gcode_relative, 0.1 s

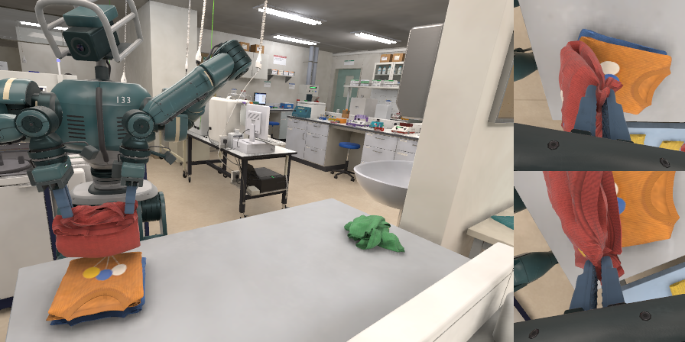R 351 -58 992, 0 15 -99, 100 2 0, 7. L 355 74 992, 1 -14 -99, 100 0 1, 8. Base. Camera 1075 117 1292, -89 36 -27, 36 93 6

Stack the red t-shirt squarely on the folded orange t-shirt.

T1 G91 G1 X2.6 Y0.7 Z-6.6 A0.0 B0.0 C0.0 S4.2
T2 G91 G1 X2.1 Y-0.3 Z-7.0 A0.0 B0.0 C0.0 S5.5
